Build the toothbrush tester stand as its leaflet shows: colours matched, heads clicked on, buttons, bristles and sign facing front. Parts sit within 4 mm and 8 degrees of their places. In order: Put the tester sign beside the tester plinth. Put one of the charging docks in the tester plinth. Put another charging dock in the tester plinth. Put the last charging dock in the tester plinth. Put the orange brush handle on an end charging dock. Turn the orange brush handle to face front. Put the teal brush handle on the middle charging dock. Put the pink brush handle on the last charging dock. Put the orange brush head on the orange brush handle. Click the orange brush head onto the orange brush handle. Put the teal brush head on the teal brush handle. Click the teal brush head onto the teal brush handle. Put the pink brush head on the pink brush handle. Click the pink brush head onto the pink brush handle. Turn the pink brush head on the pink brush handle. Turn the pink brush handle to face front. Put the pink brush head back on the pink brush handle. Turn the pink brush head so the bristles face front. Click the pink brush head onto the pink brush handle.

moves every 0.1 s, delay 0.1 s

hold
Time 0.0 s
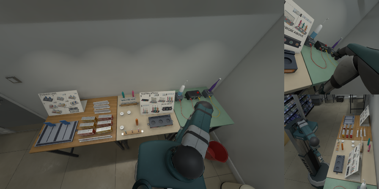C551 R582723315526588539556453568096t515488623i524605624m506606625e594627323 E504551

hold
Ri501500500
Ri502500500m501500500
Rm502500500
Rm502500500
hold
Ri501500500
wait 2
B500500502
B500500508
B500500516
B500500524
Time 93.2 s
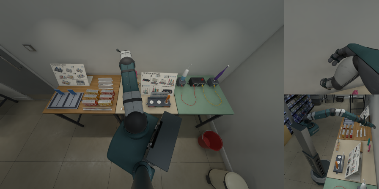C557 R444669488444576533551500586050t515514624i524579626m506580626e475596365 E436557

R500516500e500517499
R500518500e500519500
R500520500e500519500
R500518500e501518500
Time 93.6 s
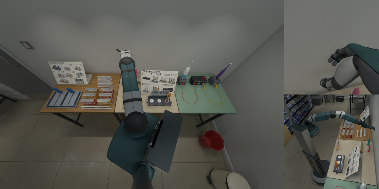C557 R444669489444576533551500586050t515514624i524579626m506580626e475596365 E436557

R500518500e500518500
R500517500e500517500
R500515500e500515500
R500514500e500514499
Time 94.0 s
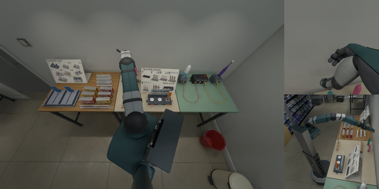C557 R444669489444576533551500586050t515514624i524579626m506580626e475596365 E436557

R500515499e500515500
R500517499e500517500
R500519500e500519500
R500518500e500518500
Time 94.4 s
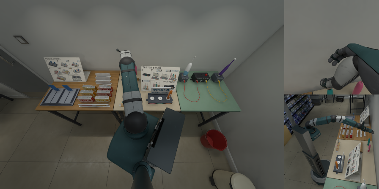C557 R444669488444576534551500586050t515514624i524579626m506580626e475595365 E436557

R500518500e500518500
R500517500e500518500
R500517500e500518500
R500518500e500518500
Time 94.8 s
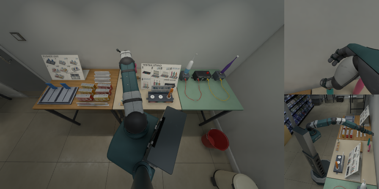C557 R444669488444576533551500586050t515514624i524579626m506580626e475596365 E436557

R500516500e500516500
R500512500e500513499
R500506500e500508499
Re499503498
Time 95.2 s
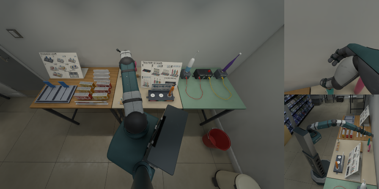C557 R444668489444576534551500586050t515514624i524579626m506580626e475595365 E436557

hold
hold
hold
R501505499
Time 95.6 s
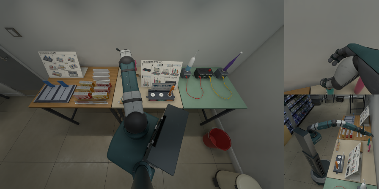C557 R444667489444576533551500586050t515514624i524579626m506580626e475594365 E436557

R501509499
R501510499
R500508500
R500504500
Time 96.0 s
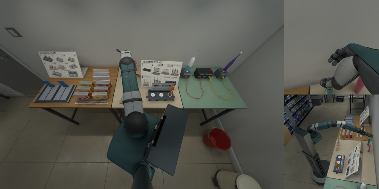C557 R444670488444576533551500586050t515514624i524579626m506580626e475596365 E436557

R500501500
hold
hold
R500509499
R500518499
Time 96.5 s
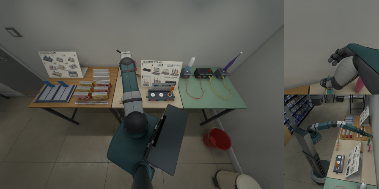C557 R444671488444576534551500586050t515514624i524579626m506580626e475597365 E436557

R500522499
R500523499
R500524499
R500523500
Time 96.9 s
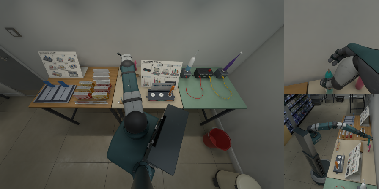C557 R444680488444576533551500586050t515514624i524579626m506580626e475603366 E436557

R500521500
R500517500
R500509500
hold
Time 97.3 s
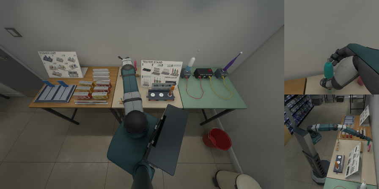C557 R444689488444576533551500586050t515514624i524579626m506580626e475611367 E436557

hold
Rt501506500i500495500m500494500
hold
Ri500495500m500494500
R500500500t500504500i500494500m500494500
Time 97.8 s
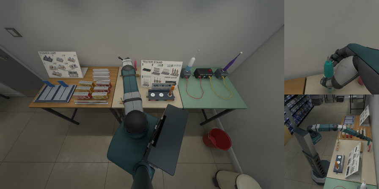C557 R444690488444576533551500586042t515518624i524576626m506575626e475612367 E436557

Rt500503500i500494500m500494500
Rt500503500i500494500m500494500
Rt500504500i500494500m500494500
Rt500504500i500494500m500494500
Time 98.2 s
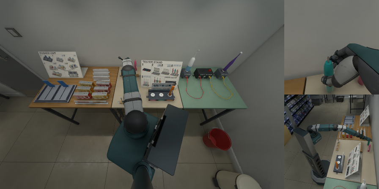C557 R444690488444576533551500586032t515522624i524569626m506569626e475612367 E436557

Rt500504500i500494500m500494500
Rt500504500i500494499m500494499
Rt500499500i500494500m500499499
Rt500504499i500498499m500497498
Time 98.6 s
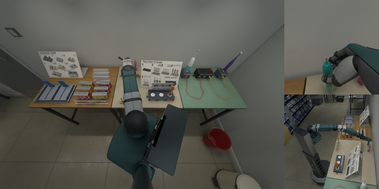C557 R444690488444576534551500586024t515524625i524563626m506563626e475612367 E436557

Rt500510498i499497499m500496498
Rt501516496i499496498m500494498
Ri499495498m500494498
Ri499493498m500493498
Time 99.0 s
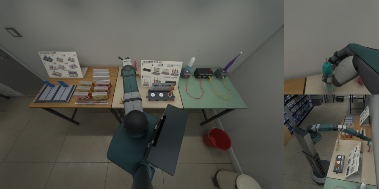C557 R444690488444576533551500586022t515525624i524562626m506562625e475612367 E436557

R500500500t501513497m500492497
hold
hold
R501489498
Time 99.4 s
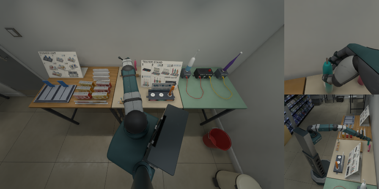C557 R444690488444576533551500586021t515526624i524562626m507562625e475612367 E436557

R502478494
R506472486
R509472477500501500500
R512473468
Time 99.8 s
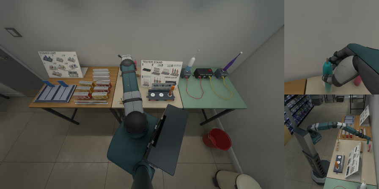C557 R446681484444576534552499586021t515526624i524562626m507562625e475600366 E436557

R515475460499501500500
R516477455499501500500
R517478453499502500500
R517480454
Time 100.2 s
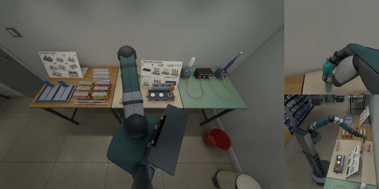C557 R453670466445576536554499584021t515526624i524562626m507562625e478575359 E436557

R517480454499502500500
R518480454499502500500
R518481454499502500500
R520482455499503500500
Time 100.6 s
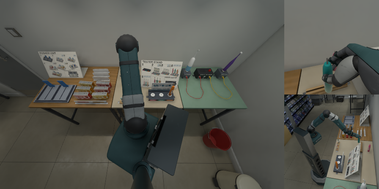C557 R462661446446575537556500583021t515526624i524562626m507562625e482557348 E436557

R523482456499503500500
R526482457499504500500
R529483458499505500500
R531485461500506500500
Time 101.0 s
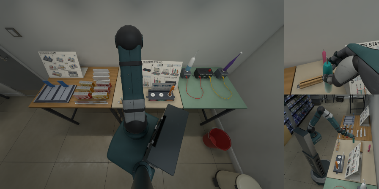C557 R473653427448576540561500579021t515526624i524562626m507562625e486543335 E436557

R534486463500507500500
R537487465499508500500
R540488467499509500500
R543489469499510500500t502513497
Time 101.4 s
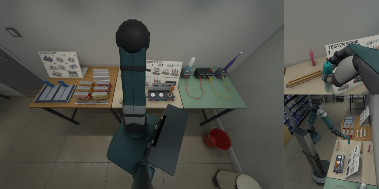C557 R488647410453576546570500572021t515526624i524562626m507562625e491535321 E436557

R545491472499511500500
R547492475500512500500
R549493477500513500500
R551494478499513500500
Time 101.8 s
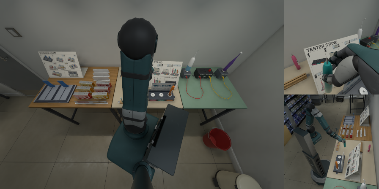C557 R507643399461575553581500558021t516526624i524562626m507562625e495530309 E436557

R551496479499513500500
R551501480500514500500
R551506480500514499500
R550515480500513499500
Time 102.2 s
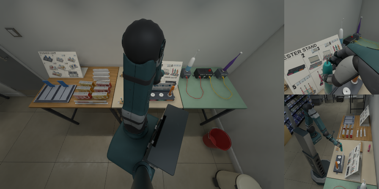C557 R528642390472575560591501541021t516526624i524562626m507562625e499529304 E436557

R546524482499512500500
R538535485499510500500
R530543488500508499500
R520545492500505499500
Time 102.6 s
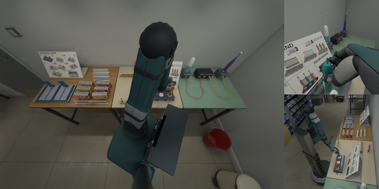C557 R545654383482576563596501526021t516526624i524562626m507562625e508533312 E436557

R512542495
R506534497500502500500
R503524498
R501512498
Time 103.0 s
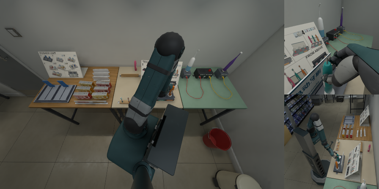C557 R550671382485576564597501523021t516526624i524562626m507562625e521545327 E436557

hold
hold
hold
R501502502498499500500
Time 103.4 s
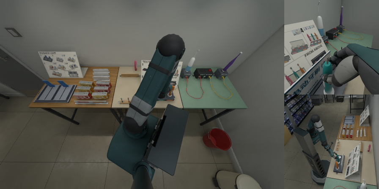C557 R550673381485576564597501522021t516526624i524562626m507562625e523548329 E436557

R502503503497499500500
R501504502498499500500
R500506500
R500509499
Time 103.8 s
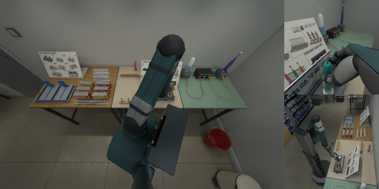C557 R550675382484578561597501524021t516526624i524562626m507562625e524548330 E436557

R500511499
R500507500
hold
hold
